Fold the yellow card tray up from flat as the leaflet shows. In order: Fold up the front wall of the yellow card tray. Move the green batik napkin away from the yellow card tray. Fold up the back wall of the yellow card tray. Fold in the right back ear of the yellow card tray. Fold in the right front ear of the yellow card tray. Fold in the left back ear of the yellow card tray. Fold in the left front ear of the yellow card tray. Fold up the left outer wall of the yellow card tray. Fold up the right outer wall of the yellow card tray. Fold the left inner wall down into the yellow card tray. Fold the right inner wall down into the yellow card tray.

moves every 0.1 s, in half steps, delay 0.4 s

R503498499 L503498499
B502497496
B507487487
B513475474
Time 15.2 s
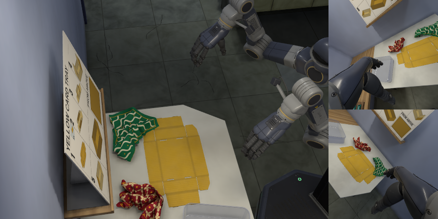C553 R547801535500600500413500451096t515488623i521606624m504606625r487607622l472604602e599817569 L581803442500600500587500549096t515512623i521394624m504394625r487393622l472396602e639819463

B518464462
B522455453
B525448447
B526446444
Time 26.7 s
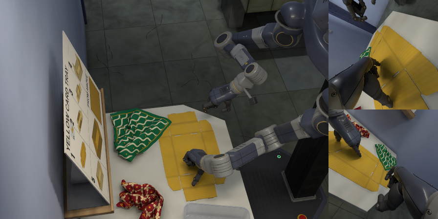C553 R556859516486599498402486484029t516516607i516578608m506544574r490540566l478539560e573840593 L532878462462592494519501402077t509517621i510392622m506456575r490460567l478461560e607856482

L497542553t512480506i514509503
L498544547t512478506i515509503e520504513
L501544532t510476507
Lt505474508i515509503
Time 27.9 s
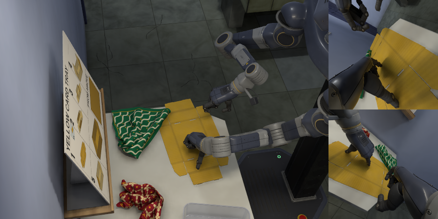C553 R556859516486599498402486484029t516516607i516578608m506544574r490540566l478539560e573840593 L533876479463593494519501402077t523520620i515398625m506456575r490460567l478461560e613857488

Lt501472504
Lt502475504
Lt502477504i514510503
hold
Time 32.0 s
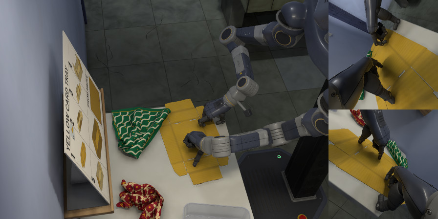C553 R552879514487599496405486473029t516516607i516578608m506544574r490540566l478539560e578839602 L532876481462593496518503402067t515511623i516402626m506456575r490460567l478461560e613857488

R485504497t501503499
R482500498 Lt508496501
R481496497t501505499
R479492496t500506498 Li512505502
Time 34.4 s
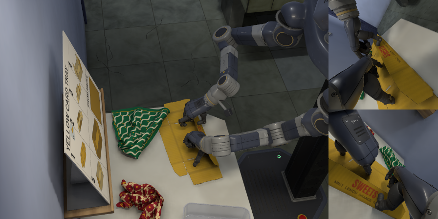C553 R532872509487599496405486473028t518517606i516578608m506544574r490540566l478539560e570835596 L532876480463593494519502402067t515511623i515401626m506456575r490460567l478461560e614857488

R525436516501498498500t498495505i499506508e487476508 Lt505496501
R484432532502492497500t498495507i499505508e493462529
R445438548503488492500i499505507 Lt504496501
R416458545503486492500t500499503
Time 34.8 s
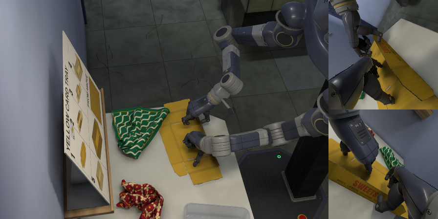C553 R537869510486599496405486473031t517515607i516578608m506544574r490540566l478539560e571835598 L532876480463593494519502402068t515512622i515402626m506456575r490460567l478461560e614857488

R401480531503486492500t501499502
R394502520503486492500e487470508
R391516510502486494500e480474494
R389522506503488495500e476480482
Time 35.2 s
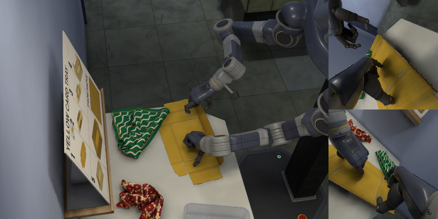C553 R536855517489599496406488468039t514510613i515583616m506544574r490540566l478539560e570828604 L532876480463593494520502402068t515512622i515402626m506456575r490460567l478461560e614857488

R389524506503488495500e471482472 Li514506502
R390526507502486494500e468482465
R403522506501488496500
R444514502501494498500
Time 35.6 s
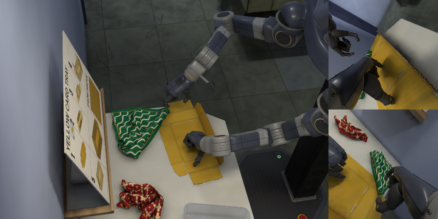C553 R514854522495600498409495458040t515509615i515584617m506544574r490540566l478539560e568821606 L532876480463593494520502402068t514512622i515401626m506456575r490460567l478461560e614857488

Lt504496501
hold
R500504500
Li514505501
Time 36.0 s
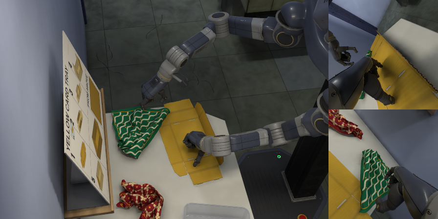C553 R491858523500600499414500449040t516509615i515584617m506544574r490540566l478539560e561817599 L532876480463593494520502402068t515511622i515401626m506456575r490460567l478461560e614857488

hold
R496506499
R496508499
Li514506502
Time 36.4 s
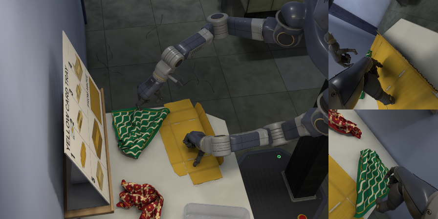C553 R489859523500600500414500449040t515509615i515584617m506544574r490540566l478539560e560817598 L532876480463593494520502402067t515511622i515401626m506456575r490460567l478461560e614857488

Li514507502
hold
Li513508502
hold
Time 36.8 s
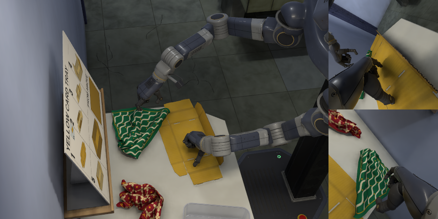C553 R489860523500600500414500449040t515509615i515584617m506544574r490540566l478539560e560817597 L532876480463593494520502402068t515511622i515401625m506456575r490460567l478461560e614857488

Rt500498502i501504503m500500505
Rt500491507i503511508m499506526
Rt499485508i504514508m499531545
Rt499483505i505516504m501557543
Rt501489501i503506501m502556524
Rt501494500i502502500m500531506
Rt500497500i503501500m500513500
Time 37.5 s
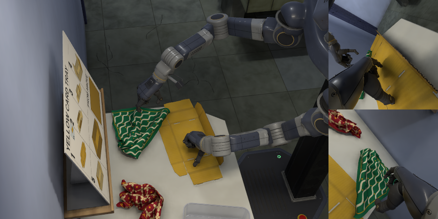C553 R489860523500600500414500449051t516503620i517593623m504545591r490540566l478539560e560817597 L532876480463593494520502402068t515511622i515401625m506456575r490460567l478461560e614857488

Rm500505500
hold
hold
hold
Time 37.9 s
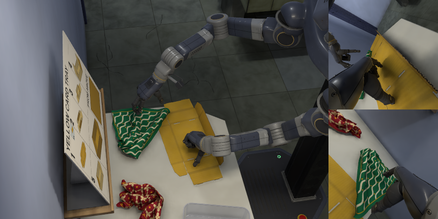C553 R489860523500600500414500449096t516488623i521600626m506602625r490540566l478539560e560817597 L532876480463593494520502402068t515511622i515401625m506456575r490460567l478461560e614857488

hold
Li514508503
hold
Li514508502
hold
Li514506501
hold
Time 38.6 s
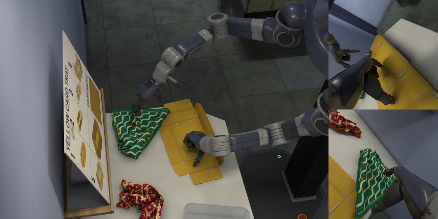C553 R489860523500600500414500449096t515488623i523605624m507606625r490540566l478539560e560817597 L532876480463593494520502402068t515511622i515401625m506456575r490460567l478461560e614857488

hold
Li514507502
Li514508502
hold
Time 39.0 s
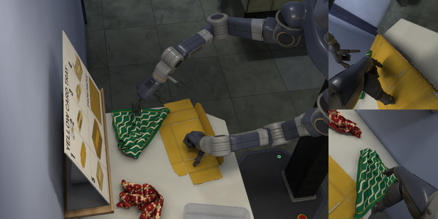C553 R489860523500600500414500449096t515488623i523605624m507606625r490540566l478539560e560817597 L532876480463593494520502402068t515511622i515401625m506456575r490460567l478461560e614857488

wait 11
R495526497500498500500t500510501i500494501m500494500
R493550496t500516501i500488501m500488500
R493560496501498498500t500515501i500489500m500488500
R494556498t500512500i500493499m500488500e504518491
R496550499t500506500i500492499m500489500e505514496
R497540501t500507500i500499500m500497500
R498524499t501518498i500492500m500493499r500500498l500500498
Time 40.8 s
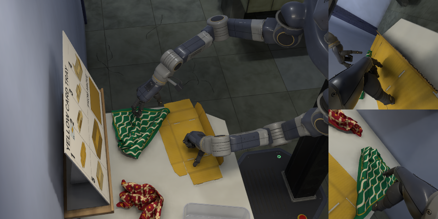C553 R488865523500600500414500448088t515497624i523598627m506600625r490540566l478539560e561820596 L532876480463593494520502402068t515511622i515401625m506456575r490460567l478461560e614857488

Rt500501500i501500500m500499500r500499500l501500500
Rt500507500i500494500m500494500r500500499l501500499
Rt500514498i500489499m500489499r500500497l500500497
Rt502529493i499482498m499483497l500500497
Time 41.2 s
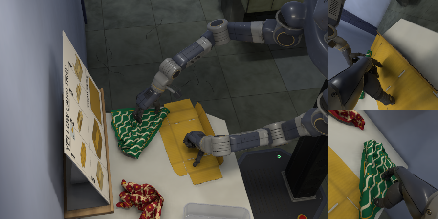C553 R488876523500600500415500448064t515510624i523589626m506588625r490540566l478539560e562824595 L532876480463593494520502402068t515511622i515401625m506456575r490460567l478461560e614857488

Rt503533489i499480497m499481495r500500497
Rt503526490i499482496m499483495r500500497l501501498
Rt501516494i499487497m500487497l501501498
Rt500508498i499490498m500491499r500500497l501501498
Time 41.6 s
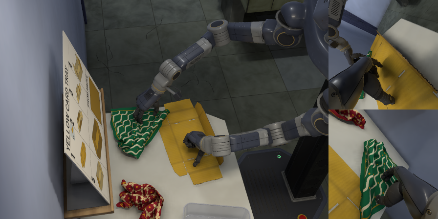C553 R488876523500600500415500448047t515520624i523582625m506581625r490540564l479539558e562824595 L532876480463593494520502402068t515511622i515401625m506456575r490460567l478461560e614857488

Rt500509497i499490497m500491498r500501497l500500498
Rt501511496i499488497m500490497l500500498
Rt501513495i499487496m500488496r500501498l500500498
Rt501513494i499486496l500501498
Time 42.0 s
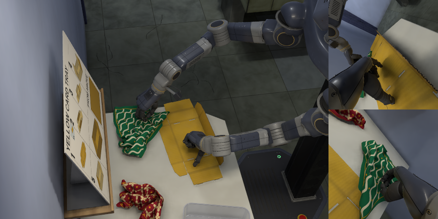C553 R488876523500600500415500448000t518550616i523563623m506561621r490540560l479540555e562824595 L532876480463593494520502402068t515511622i515401625m506456575r490460567l478461560e614857488

Rt501515493i498485495m499486494r500501499
Ri498484494
Rt501516492m499486493r499501499
Rt501517491i498483494m500486493r499501499
Rm500488494
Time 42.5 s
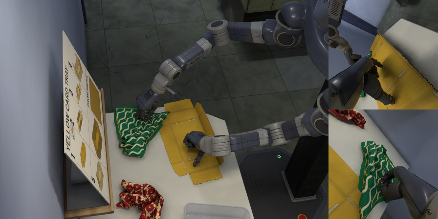C553 R488876523500600500415500448000t519550617i523562624m506560624r490541557l479541552e562824595 L532876480463593494520502402068t515511622i515401625m506456575r490460567l478461560e614857488

Rt500517491i497482494m500497500r500501499
Rm500498501
Rt501517491i497481493m500498500
Rt501518490i497480493m500497499
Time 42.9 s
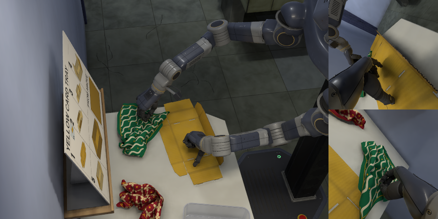C553 R488876523500600500415500448000t519551618i524561624m505548618r490542556l478541551e562824595 L532876480463593494520502402068t515511622i515401625m506456575r490460567l478461560e614857488

hold
Rt501518490m500497499
Rt501519489i495480492m499497499
Ri495479492
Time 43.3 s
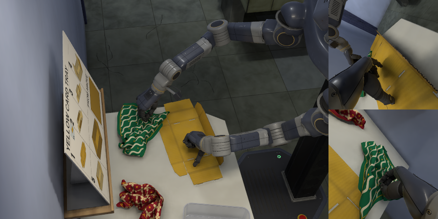C553 R488876523500600500415500448000t518552618i524562625m506546619r490543556l478541551e562824595 L532876480463593494520502402068t515511622i515401625m506456575r490460567l478461560e614857488

Rm499497499
R495488497499500502500t502519489
R489466491498500503500
R481452485496500507500m501498499
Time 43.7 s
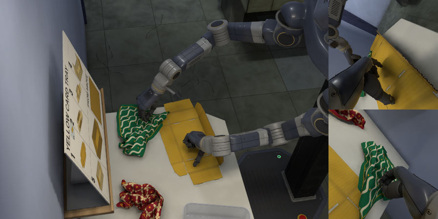C553 R488876523500600500415500448000t518553619i525561626m506544619r490543556l478541551e562824595 L532876480463593494520502402068t515511622i515401625m506456575r490460567l478461560e614857488

R475456476495500508500
R468468472493500510500t503518490m500497499
R461482465492500512500i494479491
R456496462494500513500t503519489
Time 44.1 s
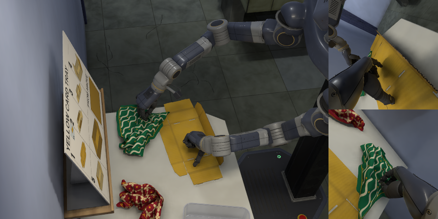C553 R487872522499600499415498448000t516555618i525560626m504543619r490543556l478541551e561823595 L532876480463593494520502402068t515511622i515401625m506456575r490460567l478461560e614857488

R454504461494500513500e485496464
R461520468493500510500e489500469
R471538479e496510473
R482538488e499514480
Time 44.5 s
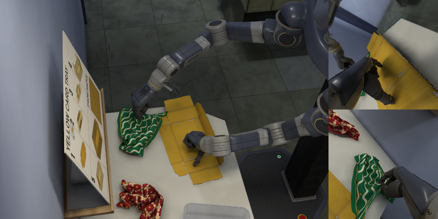C553 R481865516492600495415490448000t515555619i525559626m505541618r490543556l478541551e559821591 L532876480463593494520502402068t515512622i515401625m506456575r490460567l478461560e614857488

R487518494
hold
hold
hold
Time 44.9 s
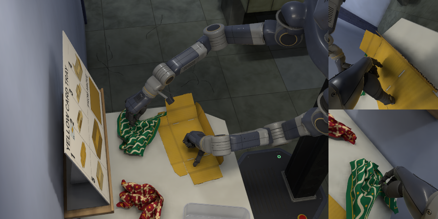C553 R474869510486599491416484448000t514555619i523559626m505541618r490543556l478541551e557822584 L532876480463593494520502402068t515512622i515401625m506456575r490460567l478461560e614857488

hold
hold
hold
hold
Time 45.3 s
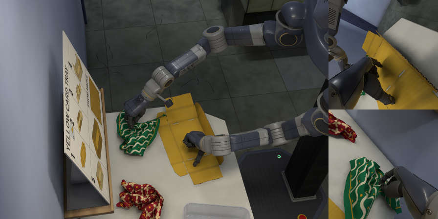C553 R474871509486599491416483448000t514555619i523559626m505541618r490543556l478541551e557822583 L532876480463593494520502402068t515512622i515401625m506456575r490460567l478461560e614857488

hold
hold
hold
hold
hold
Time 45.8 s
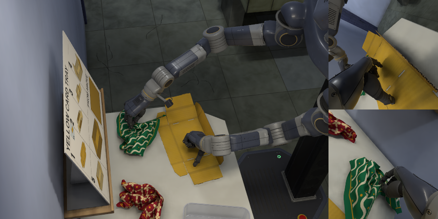C553 R473871509486599491416483448000t514555619i523559626m505541618r490543556l478541551e557822583 L532876480463593494520502402068t515512622i515401625m506456575r490460567l478461560e614857488

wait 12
Li515509503
hold
hold
Li515508502
hold
Li515507502
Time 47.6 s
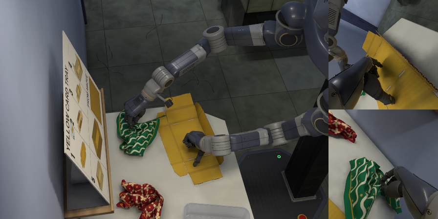C553 R473871509485599491416483448000t514555619i523559626m505541618r490543556l478541551e557822583 L532876480463593494520502402068t515511622i515401625m506456575r490460567l478461560e614857488

Li516506502
hold
Li516505501
Li516504501
Li516503501
R494502498 Li516503501
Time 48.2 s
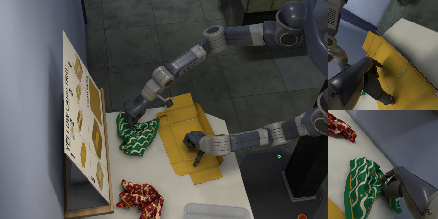C553 R473871509485599491416483448000t514555619i523559626m505541618r490543556l478541551e557822583 L532876480463593493521501402067t515511622i515401626m506456575r490460567l478461560e614857488

hold
hold
hold
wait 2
Li516504501
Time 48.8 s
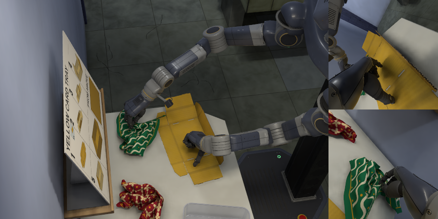C553 R473871509485599491416483448000t514555619i523559626m505541618r490543556l478541551e557822583 L532876480463593493521501402067t515511622i515400625m506456575r490460567l478461560e614857488

hold
Li516505502
hold
Li516506502
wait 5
Li516506502
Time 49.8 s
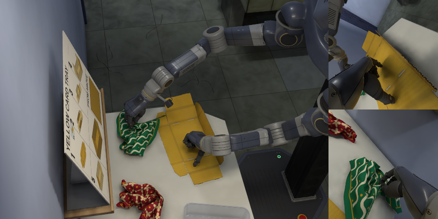C553 R473871509485599491416483448000t514555619i523559626m505541618r490543556l478541551e557822583 L532876480463593493520501402067t515511622i515400625m506456575r490460567l478461560e614857488

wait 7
Li516505501
hold
hold
R502506501
R507512504 Li516506502
R509514504 Li516507502
R511514505t505518490i497480492 Li516508503
R507510504t504507496i498487495m501506502r500499502l500499501
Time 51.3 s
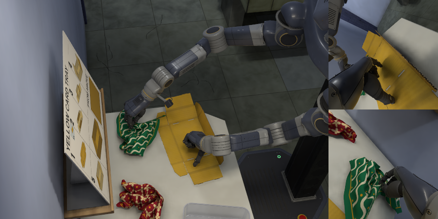C553 R474871509485598491416483448000t514555619i523559626m505541618r490543556l478541551e557822583 L532876480463593493520501402068t515511622i515400625m506456575r490460567l478461560e614857488

Rt502484504i499501499m501520506r500498506l501498506 Li515509503
Rt501467506i499512499m500525506r500497507l501498505 Li515508502
Rt501466506i499514500m500527508r500499507l500499504 Li516507502
Rt498467505i499512500m501520506l500500502 Li516505501
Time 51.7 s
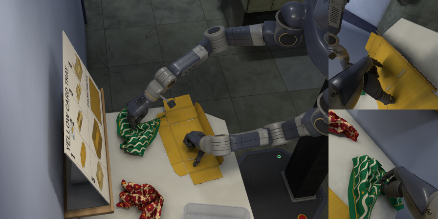C553 R476873510485598491416482448000t514556618i525559626m504542618r490543556l478541551e558824585 L532876480463593493520501402067t515511622i515400626m506456575r490460567l478461560e614857488

Rt499489501i499505501m502509502r500501503l500500502 Li516504501
Rt499498500i500501500r500500502
Ri500499500l500500502 Li516504501
Rt500502500
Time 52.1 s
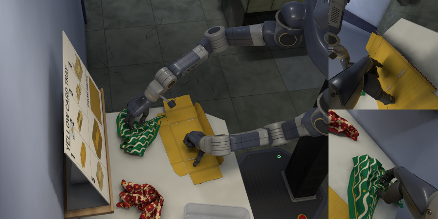C553 R476873510485598491416482448026t516527624i524570625m505567625r490540564l478539556e559825586 L532876480463593494520501402067t515511622i515401626m506456575r490460567l478461560e614857488

R500498500t500497500i500503500m500503500
R505472503502500497500t500496500i500504500m500505500l501500501 Li516505502
R511446509503500495500t500496500i500504500 Li516506502
R527444517504500493500 Li516507502
R545460527504500493500e510484543
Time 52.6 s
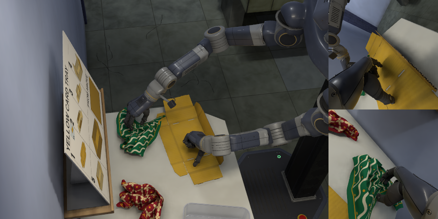C553 R476873510485598491416483448036t515521624i524572626m507572626r490540566l478539559e559825586 L532876480463593493520501402068t515511622i515400625m506456575r490460567l478461560e614857488

R556476532504500493500e517492547
R561488535503500492500e524502547
R562492533503500492500e527502546 Li516508502
R559494531504500493500
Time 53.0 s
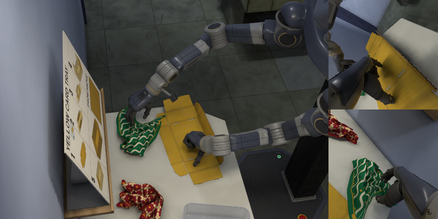C553 R480864513488599493416486448044t515517624i524577626m507577626r490540566l479539560e559821589 L532876480463593494520501402068t515511622i515400625m506456575r490460567l478461560e614857488

R536498518 Li515508502
R511502505 Li515509503
R500502500
hold
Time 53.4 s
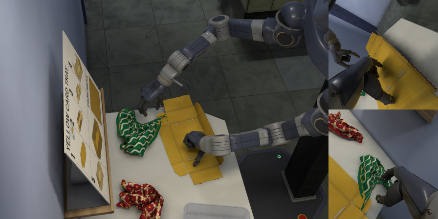C553 R493860520492600495415491448045t515517624i524577626m507577626r490540566l479539560e564821600 L532876480463593494520501402068t515511622i515400625m506456575r490460567l478461560e614857488

Li515509502
Li515507502
Li516506501
hold
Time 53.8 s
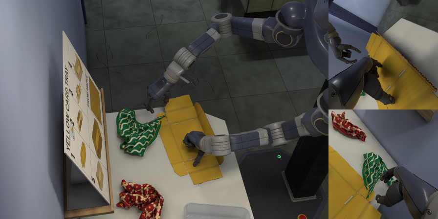C553 R498859523494600496415493448045t515517624i524577626m507577626r490540566l479539560e566821603 L532876480463593494520501402068t515511622i515401626m506456575r490460567l478461560e614857488

Li516505501
hold
Li516506502
Li516507502
Li515508502
